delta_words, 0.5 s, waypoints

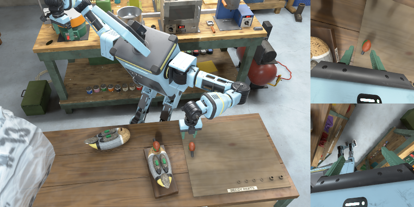R -531 777 1250, 0 100 0, -83 0 56, 110. L 163 1099 766, 0 100 0, 99 0 11, 50. Base. Camera 1221, -1 74 67, 100 1 0

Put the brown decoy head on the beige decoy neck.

R away 1 L right 24 down 44 near 8 cw 8 B500500500
